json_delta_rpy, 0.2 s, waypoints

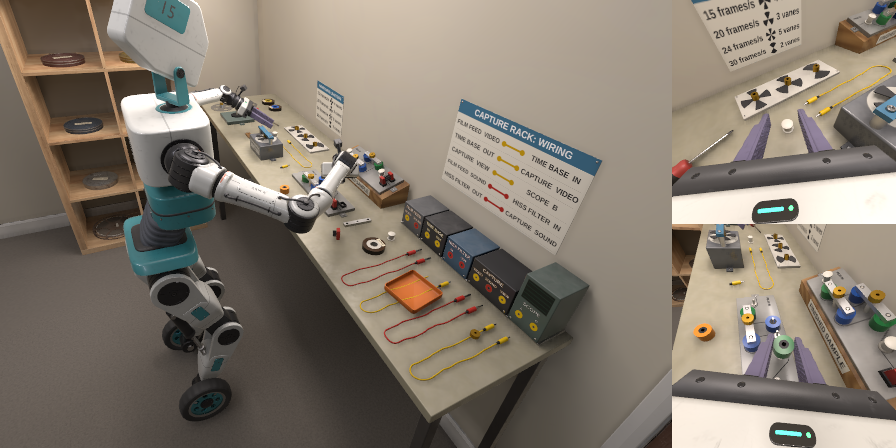R 602 -46 83, 27 72 -64, 94 -35 -1, 36. L 591 600 70, 76 -37 -53, -43 -90 0, 51. Base. Camera -90 -1221 818, 43 70 -57, 87 -48 7

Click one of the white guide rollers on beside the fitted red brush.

{"right": {"position": {"x": -0.4, "y": 2.4, "z": -1.9}, "rotation": {"roll": 0.0, "pitch": 0.0, "yaw": -0.1}, "grip": 0.20}, "left": {"position": {"x": -0.2, "y": -0.2, "z": 0.4}}}
